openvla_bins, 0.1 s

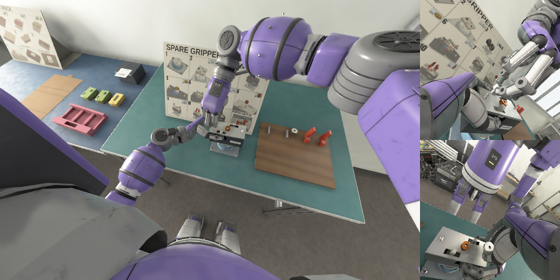R 20 -69 493, -1 48 87, -50 75 -43, 19, tips 15 30 124, 23 63 125, 6 64 125, -10 42 60. L 47 -36 541, 95 30 5, -25 85 -46, 42, tips 16 -16 124, 21 -72 125, 5 -75 125, -13 -78 121. Base. Head 15 61. Camera 1402, 0 -48 -87

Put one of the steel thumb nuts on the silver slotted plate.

128 128 129 128 128 128 9 128 127 128 128 128 128 128 128 128 128 128 128 128 128 128 128 128 128 73 128 128 128 128 128 128 128 128 128 128 128 128 128 128 128 128 128
